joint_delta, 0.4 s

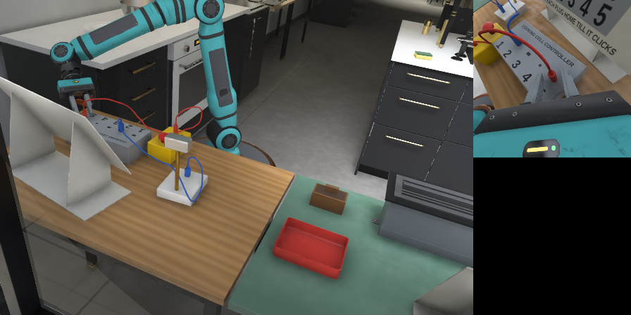R joints 61 8 107 52 82 64, 512 -457 96, 62 49 -61, 62 -78 0, 34. Base. Camera 1673 103 713, -85 -2 -52, -8 99 11

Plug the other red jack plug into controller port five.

R511495481484517514500 B500500500
